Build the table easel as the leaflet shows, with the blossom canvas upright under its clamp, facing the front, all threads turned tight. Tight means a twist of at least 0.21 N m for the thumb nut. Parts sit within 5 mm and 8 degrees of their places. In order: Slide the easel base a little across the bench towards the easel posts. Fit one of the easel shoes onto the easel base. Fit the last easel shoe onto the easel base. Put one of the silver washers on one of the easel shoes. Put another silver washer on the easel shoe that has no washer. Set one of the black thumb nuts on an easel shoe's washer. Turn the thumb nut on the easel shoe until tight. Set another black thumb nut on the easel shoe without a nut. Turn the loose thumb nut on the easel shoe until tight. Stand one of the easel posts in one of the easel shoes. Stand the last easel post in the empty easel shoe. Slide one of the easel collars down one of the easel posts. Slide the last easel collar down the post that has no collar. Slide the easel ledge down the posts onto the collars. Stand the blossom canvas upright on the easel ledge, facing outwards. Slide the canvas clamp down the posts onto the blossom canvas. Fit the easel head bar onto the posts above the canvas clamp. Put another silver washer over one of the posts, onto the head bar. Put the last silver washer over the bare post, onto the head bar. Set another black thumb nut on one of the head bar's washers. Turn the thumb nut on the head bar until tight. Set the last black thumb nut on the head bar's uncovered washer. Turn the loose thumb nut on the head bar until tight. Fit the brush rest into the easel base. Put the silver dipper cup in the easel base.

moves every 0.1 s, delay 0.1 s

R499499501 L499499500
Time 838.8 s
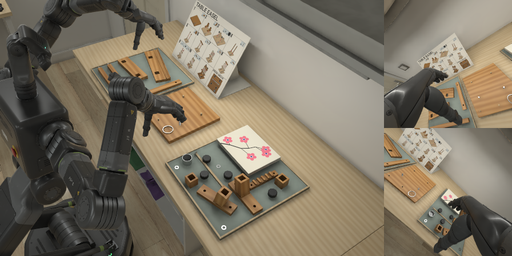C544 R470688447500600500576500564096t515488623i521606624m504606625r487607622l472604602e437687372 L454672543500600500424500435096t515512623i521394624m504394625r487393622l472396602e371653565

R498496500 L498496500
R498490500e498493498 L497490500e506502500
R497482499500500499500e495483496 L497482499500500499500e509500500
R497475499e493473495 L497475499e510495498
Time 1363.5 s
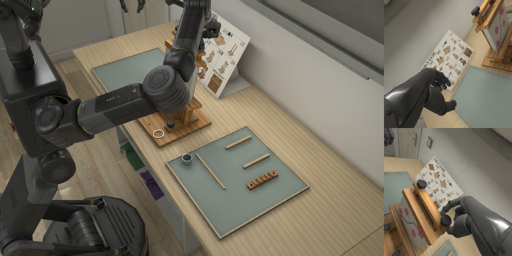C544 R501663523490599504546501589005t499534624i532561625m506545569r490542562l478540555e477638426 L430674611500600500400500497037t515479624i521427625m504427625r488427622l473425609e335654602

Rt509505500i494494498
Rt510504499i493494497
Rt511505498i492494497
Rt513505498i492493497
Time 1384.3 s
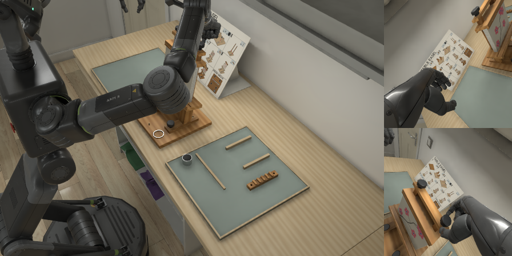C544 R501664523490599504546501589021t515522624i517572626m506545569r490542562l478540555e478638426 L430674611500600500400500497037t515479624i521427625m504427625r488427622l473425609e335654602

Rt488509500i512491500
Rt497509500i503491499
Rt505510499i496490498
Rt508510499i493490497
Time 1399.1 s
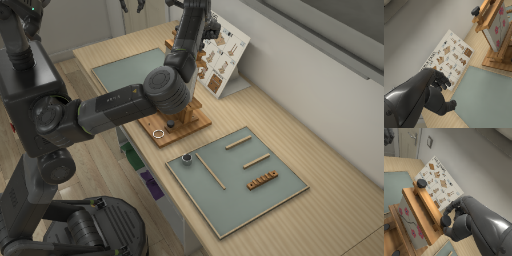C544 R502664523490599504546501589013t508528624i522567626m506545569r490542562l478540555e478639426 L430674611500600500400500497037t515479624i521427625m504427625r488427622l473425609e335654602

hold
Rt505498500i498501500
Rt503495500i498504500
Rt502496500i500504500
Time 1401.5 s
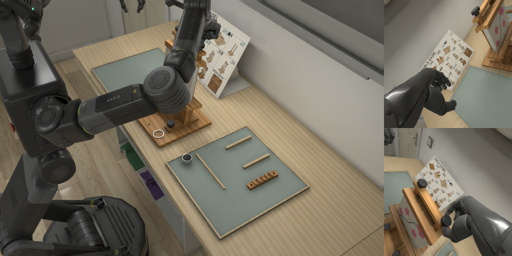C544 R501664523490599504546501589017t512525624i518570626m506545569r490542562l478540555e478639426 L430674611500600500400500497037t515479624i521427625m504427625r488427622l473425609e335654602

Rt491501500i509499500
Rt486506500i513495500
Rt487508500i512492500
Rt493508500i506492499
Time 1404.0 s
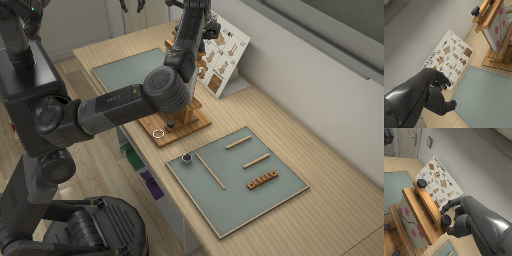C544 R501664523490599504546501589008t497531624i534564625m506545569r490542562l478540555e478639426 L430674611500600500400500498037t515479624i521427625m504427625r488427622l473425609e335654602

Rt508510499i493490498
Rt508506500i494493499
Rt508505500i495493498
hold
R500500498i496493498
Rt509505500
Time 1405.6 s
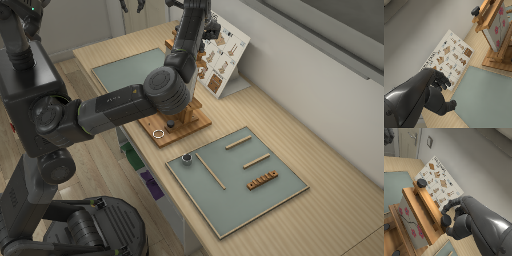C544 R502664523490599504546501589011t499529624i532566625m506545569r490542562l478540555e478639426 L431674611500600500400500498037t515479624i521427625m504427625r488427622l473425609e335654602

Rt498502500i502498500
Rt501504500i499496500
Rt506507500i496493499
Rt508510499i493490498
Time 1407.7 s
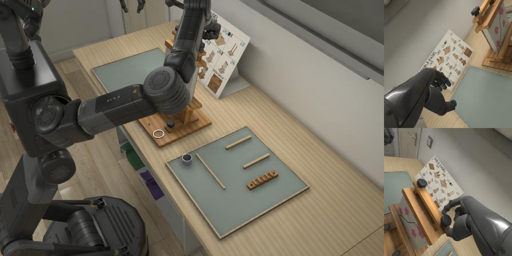C544 R502664523490599504546501589015t503527624i528568625m506545569r490542562l478540555e478639426 L430674611500600500400500497037t515479624i521427625m504427625r488427622l473425609e335654602

Rt498501500i501499500
Rt502499500i497500500m500499504r500499502l500500501
Rt503498500i496500500m500499505r500498504l500500502
Ri494502500
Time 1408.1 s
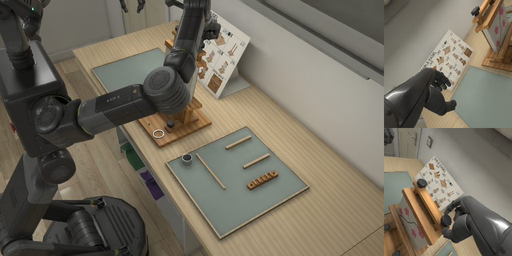C544 R501664523490599504546501589019t510524624i520571625m506544571r490542563l478540556e478639426 L430674611500600500400500498037t515479624i521427625m504427625r488427622l473425609e335654602

R500498499501500500500t503496501i496503500l500500502
R500497500503500499500
R500497499503500498500
Rt501500500
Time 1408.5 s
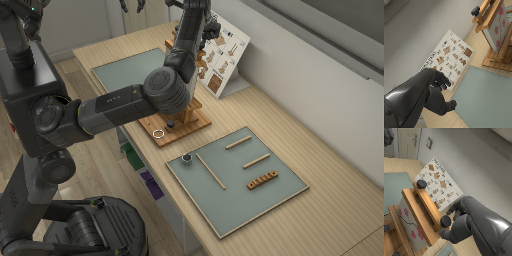C544 R502664524491599506546499589025t514519625i515574625m506544574r490540566l478540558e478639426 L430674611500600500400500497037t515479624i521427625m504427625r488427622l473425609e335654602

R499499498l501499501
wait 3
Rt500502500i500499500
Rt500506500i500495500
hold
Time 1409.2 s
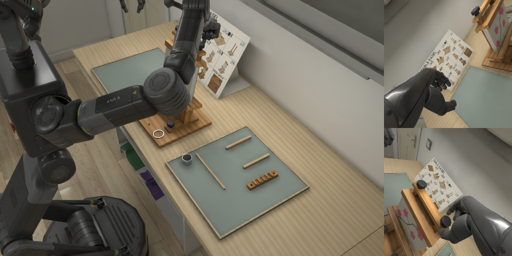C544 R502664523492599507546498589025t515520625i515574625m506544574r490540566l479539559e478639425 L430674611500600500400500497037t515479624i521427625m504427625r488427622l473425609e335654602

Rt500505500i500495500
Rt500500499i500495500
Ri500494500
Rt500512497i501490497
Rt502527492i503478492m500500497r500500497l500500498
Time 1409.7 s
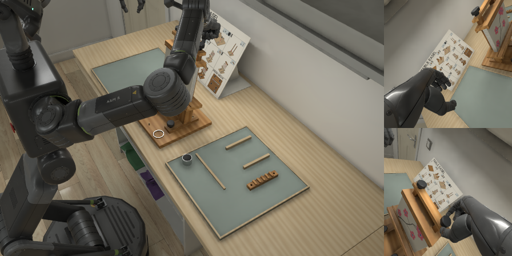C544 R502664523492599507546498589018t515523624i515568626m506544574r490540566l479539559e478639425 L430674611500600500400500497037t515479624i521427625m504427625r488427622l473425609e335654602

Rt504539485i506467485l501500497
Ri507466485m500500497r500500497
Rt505537485m500500497r500500497l501501498
Rm500500497l501501498
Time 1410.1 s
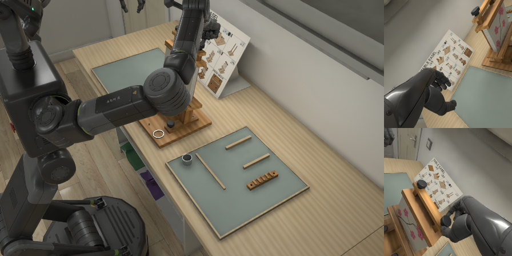C544 R501664523491599506546498589014t514526624i515567625m506544571r490540563l479539557e478639425 L430674611500600500400500498037t515479624i521427625m504427625r488427622l473425609e335654602

Rm500500497r500500497l500500498
Rm500500497l500500498
R500498499501502500500m500500497r500501497l500500498
R500498499500508499500
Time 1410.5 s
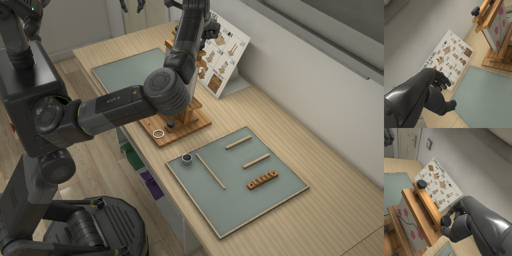C544 R501664523491599506546498589014t514526624i515567625m506544567r490540560l479540554e478639425 L430674611500600500400500497037t515479624i521427625m504427625r488427622l473425609e335654602

R499498499498513498500m500500497r500501498l500501498
R499498499497516497500
R499498499497517497500i507466484m500501498r500501498
R500498499498517498500
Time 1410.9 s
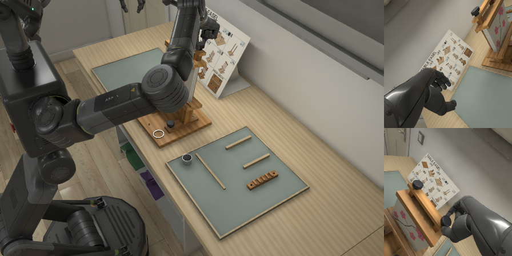C544 R501664523494600505557500582014t512526624i515567625m507544563r490541557l478541552e477636426 L430674611500600500400500497037t515479624i521427625m504427625r488427622l473425609e335654602

R500499498498517498500t510537485r500501499l500501499
R501498498498517498500e492485508
R501498498497517497500
R500498498497517497500t513537484i506467485r499501500
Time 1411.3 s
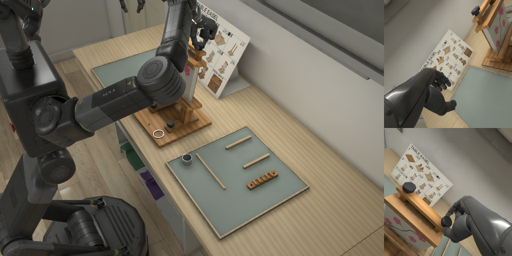C544 R501664524497600502574501567014t509527624i515566625m507545563r490542556l478542551e474632428 L430674611500600500400500497037t515479624i521427625m504427625r488427622l473425609e335654602

R500498498497517497500
R500498498497517498500
R500498499497518498500
R500498499497518497500t515537484
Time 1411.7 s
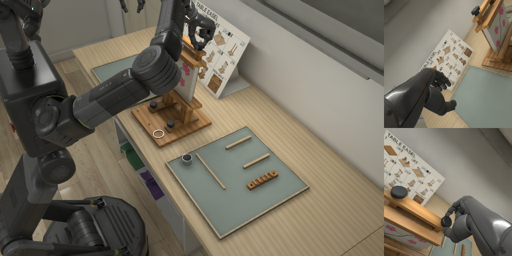C544 R501664524500600498586501550014t508527623i517566625m507545563r489543556l478542551e472627433 L430674611500600500400500497037t515479624i521427625m504427625r488427622l473425609e335654602

R500498498497516497500
R500498498498512498500t518537484
R500498498499509499500
R500498498499507499500
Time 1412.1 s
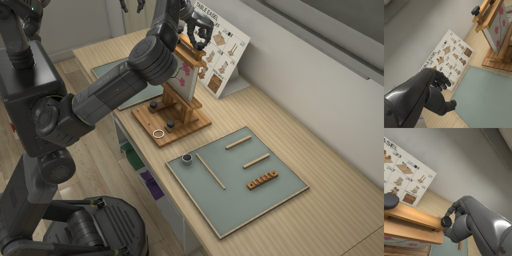C544 R501664524502600495594500534014t508527623i517566625m507545563r489543556l478542551e469625439 L430674611500600500400500497037t515479624i521427625m504427625r488427622l473425609e335654602

R500498498499507499500t519538483
R500498498499506499500
R499498498499506499500e494494507
R499498499499506499500t519538483
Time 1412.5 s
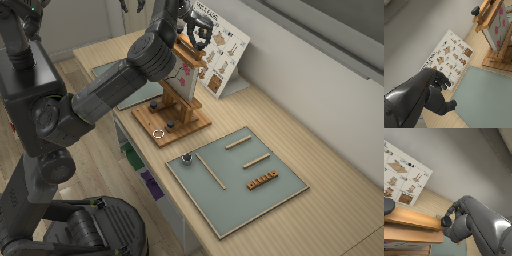C544 R502664524502600493597500525014t509527624i517566625m507545563r489543556l478542551e468624441 L430674611500600500400500498037t515479624i521427625m504427625r488427622l473425609e335654602

R499498499500507499500
R500498499500507498500t520538482
R500498498499507498500
R500498498499507499500
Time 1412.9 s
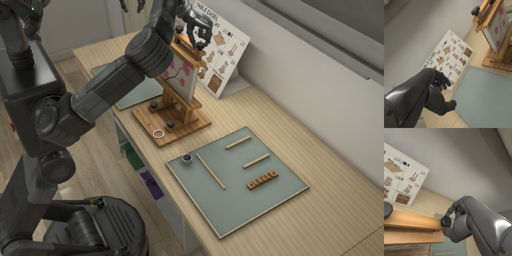C544 R501664524502600492598499518014t509527624i518566625m507545563r489543556l478542551e467622443 L430674611500600500400500498037t515479624i521427625m504427625r488427622l473425609e335654602

R500498499499507499500
R500499499499507499500
R500499498500499500500
hold
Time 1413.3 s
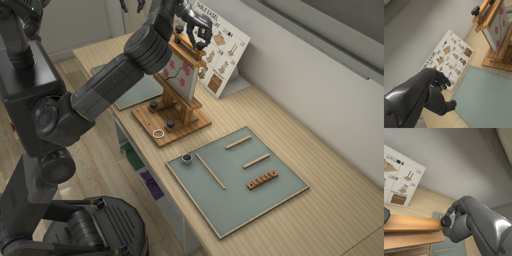C544 R501664524503599490599499511014t510527623i518566625m507545563r489543556l478542551e465622446 L430674611500600500400500497037t515479624i521427625m504427625r488427622l473425609e335654602

hold
hold
hold
Rt514528491i502476491
Rt505508498i500493498
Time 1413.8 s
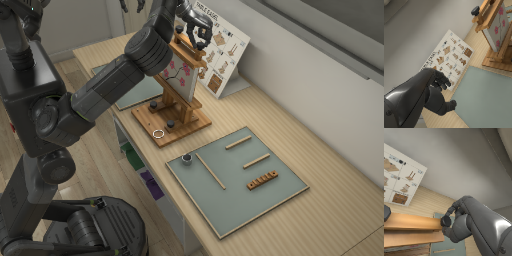C544 R501664523502600491599499514014t511527624i518566625m507545563r489543556l478542551e466622445 L430674611500600500400500498037t515479624i521427625m504427625r488427622l473425609e335654602

Rt500499500i499500500
Rt500499500i499501500
Rt501499500i500502500
R499499498t501499500i500502500
Rt503493500i500507500m500499502r500499502l500499501
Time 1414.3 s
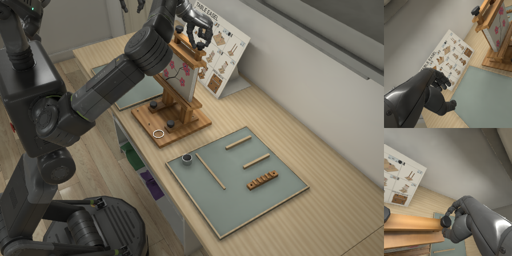C544 R502664524502600491599499513018t510524624i518568625m507545563r489543556l478542551e466622445 L430674611500600500400500497037t515479624i521427625m504427625r488427622l473425609e335654602

Rt504493500i499507500m500499506r501497503l500498504
Rt503496500i498505500r500498506l501497504
Rt502500500i498500500m500500506r500499505l501499505
Rm500500506
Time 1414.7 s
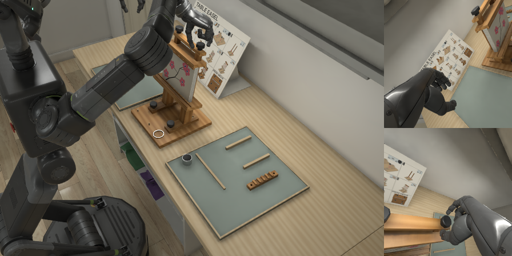C544 R502664523502600491599499513027t513518624i517575625m507544568r490540560l478540554e466622445 L430674611500600500400500497037t515479624i521427625m504427625r488427622l473425609e335654602

Ri499499500r500500502l500500503
Rr500500502
Rm500500501r500500502l500500502
Rr500500502
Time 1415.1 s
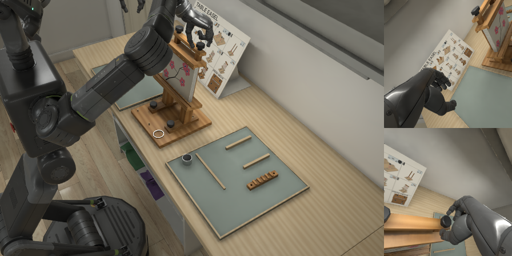C544 R501664523502600491599499513026t514519624i515574625m507544574r490540564l478539558e466622445 L430674611500600500400500497037t515479624i521427625m504427625r488427622l473425609e335654602

Rl501500501
R499494499
R499486500
R499479500
R499477500
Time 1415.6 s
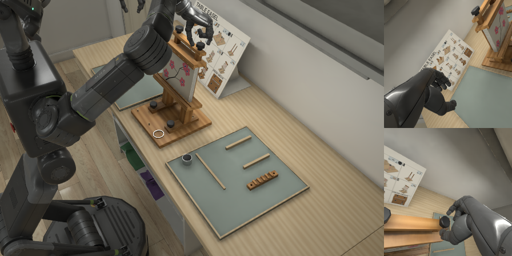C544 R501661524502600491599499513026t514519624i515574625m507544574r490540566l479539559e466622446 L430674611500600500400500497037t515479624i521427625m504427625r488427622l473425609e335654602

R499482499
hold
R500497499
hold
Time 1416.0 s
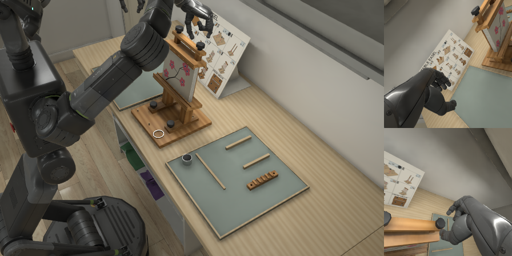C544 R501655524502600491599499513026t514519624i515574625m507544574r490540566l479539559e464620447 L430674611500600500400500497037t515479624i521427625m504427625r488427622l473425609e335654602

hold
Ri500501500
Rt501496501i501506501m499500506
Rt501486502i503516502m499503523
Rt501477501i505521501m498525544
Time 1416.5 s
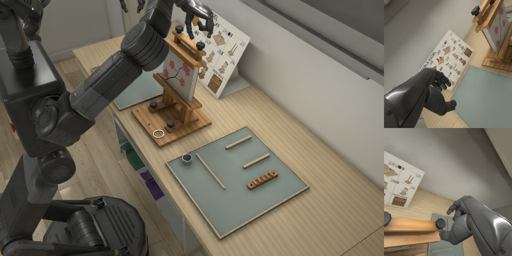C544 R501656524502600491599499513030t515516625i516579626m506543578r490540566l479539559e464620447 L430674611500600500400500497037t515479624i521427625m504427625r488427622l473425609e335654602

Rt500475498i506524497m500557542
Rt500483497i506515497m500558525
Rm502532506
Rm501513499
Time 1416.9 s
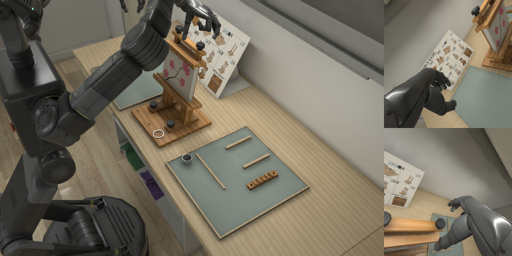C544 R501656524502600491599499513096t515489624i523605624m505599626r490540566l479539559e464620447 L430674611500600500400500497037t515479624i521427625m504427625r488427622l473425609e335654602

hold
R501500496t500503501i500497501m501497500
R504506488501502500500t500508501i500492501m500489500
R508513476501504500500t500511501i500488501m500488500e507501480
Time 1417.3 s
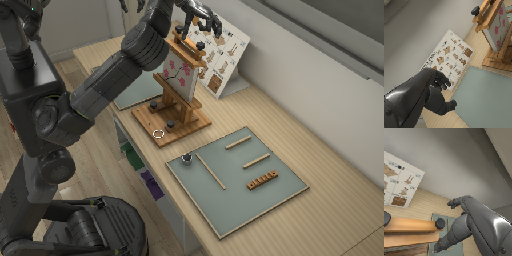C544 R502656524502600491599499513096t515490624i524604625m506602625r490540566l479539559e464620447 L430674611500600500400500497037t515479624i521427625m504427625r488427622l473425609e335654602

R512518461501506500500t500512500i500488500m500488500e510502467
R513518449501508500500t500511500i500490500m500488500e510503458
R514517441501510500500t500512500i500489500m500488500e510506452
R513515439501511500500t500514500i500489500m500488500e507507452
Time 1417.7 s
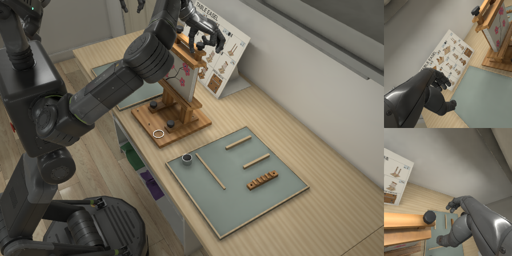C544 R506663510502600492600499505067t515505624i524588626m506586625r490540566l479539559e467621436 L431674611500600500400500498037t515479624i521427625m504427625r488427622l473425609e335654602

R514514440501513500500t500512500i500489500m500488500
R515514441501515499500t500510500i500489500m500495500
R518516442501517499500t500508500i500495500m500495500
R521519442500518499500t500502500i500495500e501513464
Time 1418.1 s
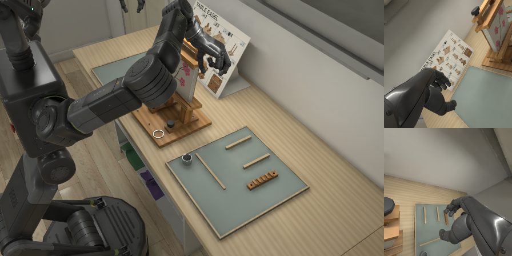C544 R511668487501600494599498487040t515519624i524574626m506574625r490540566l479539559e469624417 L430674611500600500400500497037t515479624i521427625m504427625r488427622l473425609e335654602

R523522445501519500500t500499500i500498500m500499500e501514469
R525524447501520500500t500506499i500494499m500497499r500500499l500500499e501514474
R528528451501521500500t500502500i500499500m500499500r500500501l500500501
R530531454501522499500t500506499i500498499m500497499r501500500l501500500
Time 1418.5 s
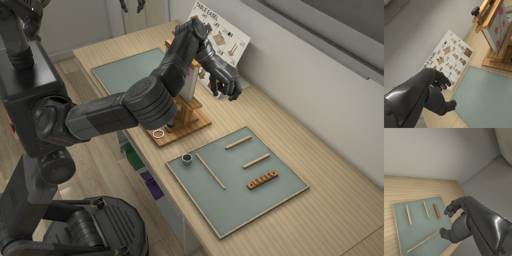C544 R520677467500600495593498462032t515523624i524569625m506571625r490540565l479539559e470630405 L430674611500600500400500497037t515479624i521427625m504427625r488427622l473425609e335654602

R532535459501522499500t500499500i500502500m500501500r500500501l500500501
R532538462502521499500
R533542467501520499500m500501501e509518502
R532545471501519499500e511524504
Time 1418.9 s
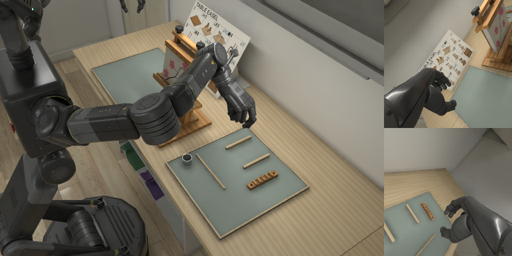C544 R532691451500600497578499438032t515524624i524570625m506571625r490540566l478539560e472638400 L431674611500600500400500497037t515479624i521427625m504427625r488427622l473425609e335654602

R531547476501517499500e513528508
R529551479501516499500e513530510
R527552483501514498500e512527514
R523554486501512498500e512531515
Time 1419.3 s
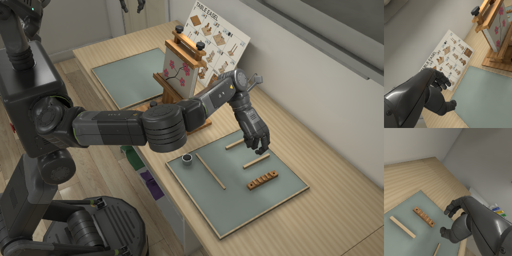C544 R544710442500600498563499422033t515523624i524571625m506571625r490540566l478539560e477648402 L431674611500600500400500497037t515479624i521427625m504427625r488427622l473425609e335654602

R518556489501510499500e511534515
R513555493501509499500
R508545496501507499500
R504531498
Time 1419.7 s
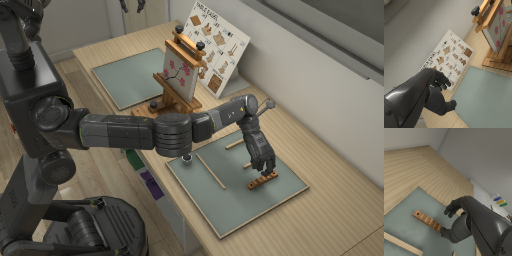C544 R551731439500600499551499414033t515523624i524571625m506571625r490540566l478539560e481660408 L431674611500600500400500497037t515479624i521427625m504427625r488427622l473425609e335654602

R500516499500502499500
hold
hold
hold
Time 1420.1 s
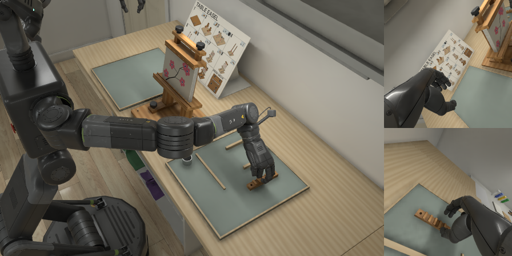C544 R552737439501600499549499413033t515523624i524571625m506571625r490540566l478539560e482664411 L431674611500600500400500498037t515479624i521427625m504427625r488427622l473425609e335654602

hold
hold
R500499500
R499498501
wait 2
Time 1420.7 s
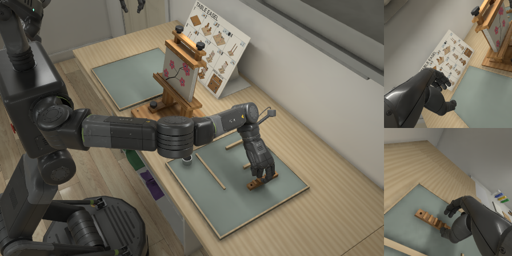C544 R552737439501600499549499413033t515523624i524571625m506571625r490540566l478539560e482664411 L431674611500600500400500497037t515479624i521427625m504427625r488427622l473425609e335654602

hold
R499507499
R499514499501499501500
R499521499
R500521500
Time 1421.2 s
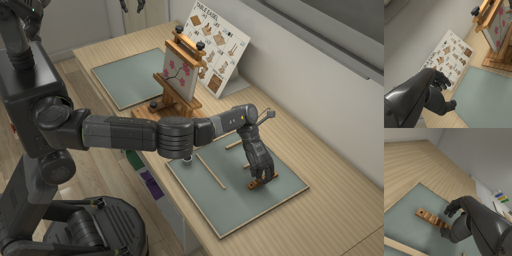C544 R551740439501600500549499413033t515523624i524571625m506571625r490540566l478539560e482665411 L430674611500600500400500497037t515479624i521427625m504427625r488427622l473425609e335654602

R499520499
R499516500
R499509500
hold
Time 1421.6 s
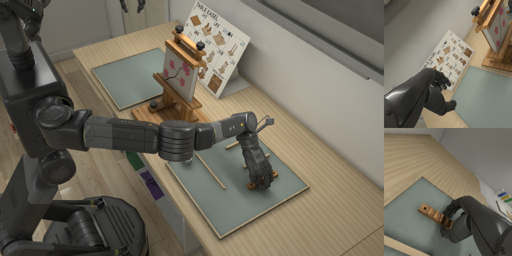C544 R552748439500600500550500413033t515523624i524571625m506571625r490540566l478539560e483670413 L431674611500600500400500497037t515479624i521427625m504427625r488427622l473425609e335654602

hold
R499499499
hold
Rt500505500i500495500m500494500
Rt500510500i500489500m500489500
Rt500503500i500499500m500498499r500500499l501500499
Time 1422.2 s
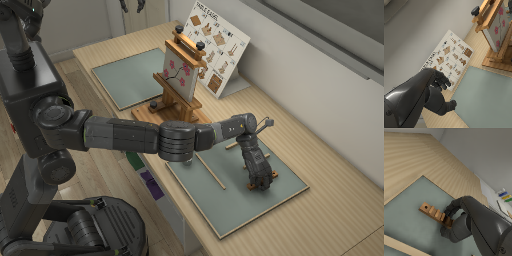C544 R552749439500600500550500413027t515526624i524568625m506567626r490540566l478539560e483670413 L431674611500600500400500497037t515479624i521427625m504427625r488427622l473425609e335654602

Rt501508498i499497499m500496498r500500498l501500498
Rt501514496i499495498m500494497r500500497l501500497
Rt501516495i499492498m500492497r500500497
Rt501514496r500500497l501500497
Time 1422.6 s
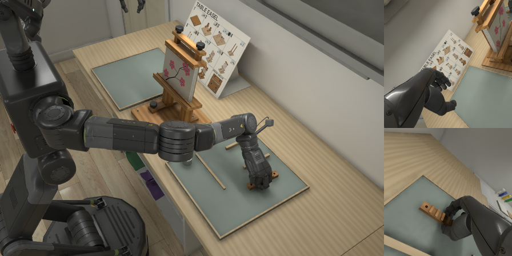C544 R552749439500600500550500413018t515531623i523565625m506564625r490540564l479539558e483670413 L431674611500600500400500497037t515479624i521427625m504427625r488427622l473425609e335654602

Rr500500497
Ri499493498r500500497l500500498
Rr500500497l500500498
hold
R499497499r500501497l500501498
